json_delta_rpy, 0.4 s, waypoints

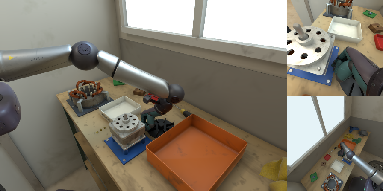R 537 -216 843, -45 -15 -88, 9 97 -21, 0, tips 21 44 80, 18 46 124, 6 44 75, -10 41 66, -22 39 59. Base. Camera 221 -652 1360, 51 69 -51, 78 -62 -5

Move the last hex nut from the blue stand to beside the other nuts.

{"arm": {"position": {"x": -0.3, "y": 33.4, "z": -0.4}, "rotation": {"roll": 0.0, "pitch": -1.7, "yaw": 4.4}, "thumb": {"thumb_x": 0.0, "thumb_y": 0.2, "thumb_z": 0.1}, "index": {"index_x": -1.0, "index_y": 4.5, "index_z": 1.6}, "middle": {"middle_x": 0.1, "middle_y": 0.1, "middle_z": 0.1}, "ring": {"ring_x": 0.0, "ring_y": 0.0, "ring_z": -0.1}, "little": {"little_x": 0.1, "little_y": 0.0, "little_z": -0.1}}, "base": {"forward": 0.1, "left": -0.8, "turn_left": 0.0}}
